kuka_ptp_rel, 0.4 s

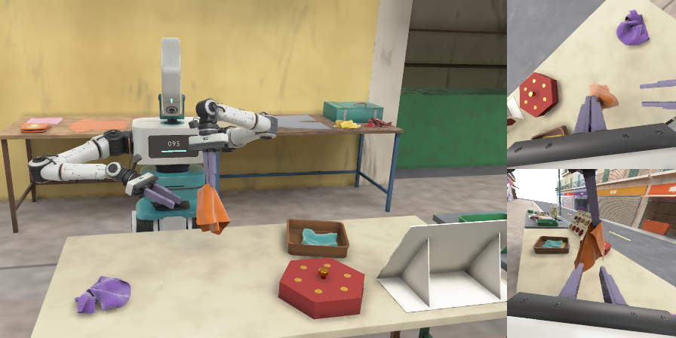R joints 69 60 -75 132 -136 27 38, 472 -22 995, 55 78 -30, 82 -58 1, 39. L joints 113 23 -83 84 90 -98 28, 550 96 1086, 38 0 -93, -50 -84 -21, 2. Torso joints 286. Base. Camera 2008 -117 1606, -93 23 -30, 23 97 4

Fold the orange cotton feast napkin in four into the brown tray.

R: PTP_REL {A1 -4.43, A2 -4.66, A3 0.82, A4 -6.07, A5 -7.91, A6 -4.02, A7 -2.88}
R: GRIP(35.0)
L: GRIP(0.0)
